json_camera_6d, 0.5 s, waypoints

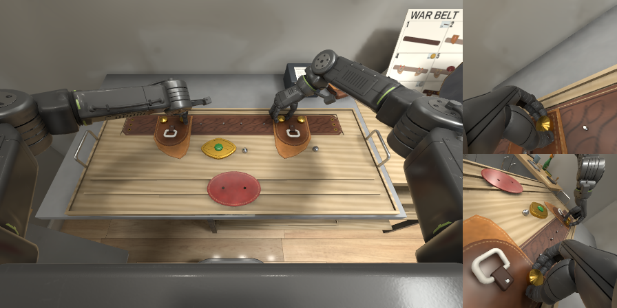R 170 -122 687, 0 53 85, -99 12 -7, 23, tips 12 21 105, 21 56 105, 5 57 106, -8 34 55, -18 33 50. L -160 -122 687, 0 53 85, 40 78 -49, 22, tips 13 -22 105, 20 -56 105, 6 -57 106, -9 -34 55, -18 -33 50. Base. Head 0 58. Camera 551, 0 -53 -85
{"right": {"position": [0.170, -0.122, 0.687], "rotation": [0.137, 0.841, -0.524, -0.991, 0.116, -0.072], "gripper": 0.023, "thumb": [0.012, 0.021, 0.105], "index": [0.021, 0.056, 0.105], "middle": [0.005, 0.057, 0.106], "ring": [-0.008, 0.034, 0.055], "little": [-0.018, 0.033, 0.050]}, "left": {"position": [-0.160, -0.122, 0.687], "rotation": [0.918, -0.338, 0.208, 0.397, 0.777, -0.488], "gripper": 0.022, "thumb": [0.013, -0.022, 0.105], "index": [0.020, -0.056, 0.105], "middle": [0.006, -0.057, 0.106], "ring": [-0.009, -0.034, 0.055], "little": [-0.018, -0.033, 0.050]}, "base": [0.000, 0.000, 0.000], "head": [-0.002, 1.011]}

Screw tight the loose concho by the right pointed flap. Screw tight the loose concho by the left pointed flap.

{"right": {"position": [0.170, -0.122, 0.687], "rotation": [-0.330, 0.799, -0.503, -0.944, -0.282, 0.171], "gripper": 0.006, "thumb": [0.014, 0.036, 0.101], "index": [0.019, 0.050, 0.104], "middle": [0.005, 0.049, 0.103], "ring": [-0.008, 0.034, 0.052], "little": [-0.017, 0.033, 0.047]}, "left": {"position": [-0.161, -0.121, 0.687], "rotation": [0.998, 0.051, -0.039, -0.064, 0.843, -0.534], "gripper": 0.005, "thumb": [0.014, -0.039, 0.100], "index": [0.019, -0.051, 0.103], "middle": [0.005, -0.048, 0.102], "ring": [-0.009, -0.034, 0.053], "little": [-0.017, -0.033, 0.048]}, "base": [0.000, 0.000, 0.000], "head": [-0.002, 1.011]}
